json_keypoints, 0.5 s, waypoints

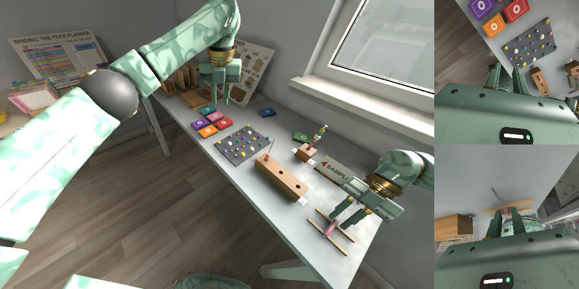R 367 -316 26, -48 51 -71, -73 -69 0, 21. L 630 61 218, 1 0 -100, 1 -100 0, 26. Base. Camera 205 11 477, 66 9 -74, 14 -99 0
{"right": {"points": [425.4, -378.0, 111.3, 382.3, -302.2, 26.4, 352.4, -330.4, 26.3]}, "left": {"points": [629.4, 61.5, 337.9, 630.3, 37.9, 218.0, 630.1, 84.4, 217.9]}, "base": [0.0, 0.0, 0.000]}

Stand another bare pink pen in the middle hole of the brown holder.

{"right": {"points": [423.9, -375.1, 123.9, 377.8, -306.5, 35.9, 358.0, -325.9, 35.5]}, "left": {"points": [629.3, 61.9, 337.8, 630.4, 38.0, 217.9, 630.1, 84.5, 217.7]}, "base": [0.1, -0.1, 0.000]}
